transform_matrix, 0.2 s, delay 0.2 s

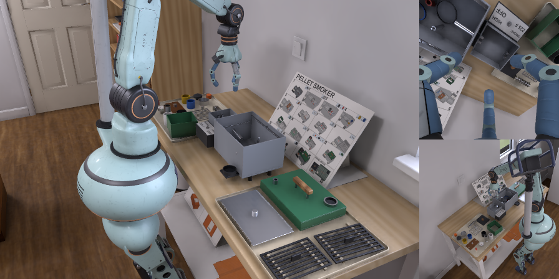R 374 92 269, -1 0 -100, -4 100 0, 76, tips 0 -52 147, 37 21 147, -37 21 147. Base. Camera -236 -1088 786, 36 79 -50, 91 -41 -1
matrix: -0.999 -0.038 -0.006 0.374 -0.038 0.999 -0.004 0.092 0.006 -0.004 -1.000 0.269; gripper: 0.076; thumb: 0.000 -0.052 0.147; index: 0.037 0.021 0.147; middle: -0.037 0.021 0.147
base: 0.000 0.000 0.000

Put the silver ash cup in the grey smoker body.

matrix: -0.998 -0.060 0.002 0.387 -0.060 0.998 0.004 0.147 -0.003 0.003 -1.000 0.246; gripper: 0.042; thumb: 0.000 -0.035 0.147; index: 0.020 0.012 0.147; middle: -0.020 0.012 0.147
